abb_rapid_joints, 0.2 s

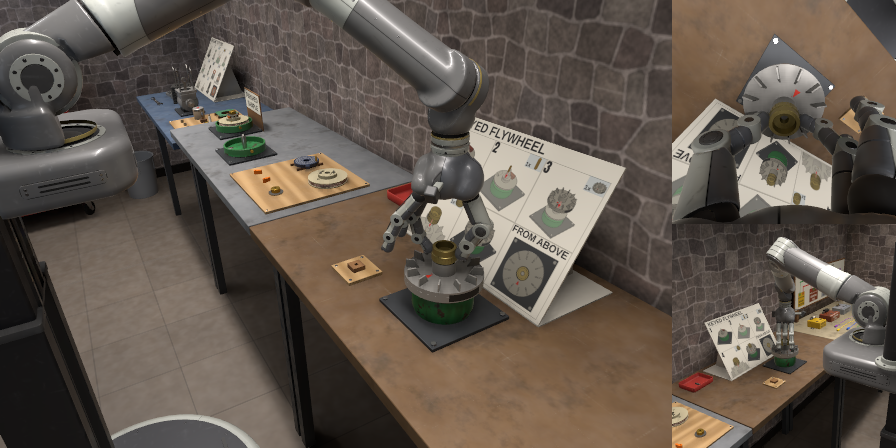R joints -4 65 -51 84 37 68 154, 615 -295 140, 0 0 -100, -58 82 0, 38, tips 0 -31 176, 30 95 176, 0 30 178, -30 95 176. Torso joints 902. Base. Camera 135 -928 606, 35 81 -47, 90 -43 -6
MoveAbsJ [-3.7,65.4,-50.8,84.2,37.3,68.3,154.5], vmax, fine, tool0;
g_MoveTo 37.9;
Set_thumb [0.0,-31.0,175.7];
Set_index [30.3,94.7,176.0];
Set_middle [0.0,30.3,178.3];
Set_ring [-30.3,95.2,176.1];
Set_torso [901.8];
Set_base [0.0,0.0,0.0];

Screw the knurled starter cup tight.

MoveAbsJ [-3.8,65.4,-50.8,84.2,37.4,68.2,154.7], vmax, fine, tool0;
g_MoveTo 41.6;
Set_thumb [0.0,-34.0,175.7];
Set_index [30.3,95.1,176.1];
Set_middle [0.0,32.3,178.3];
Set_ring [-30.3,95.6,175.9];
Set_base [0.2,0.0,0.0];
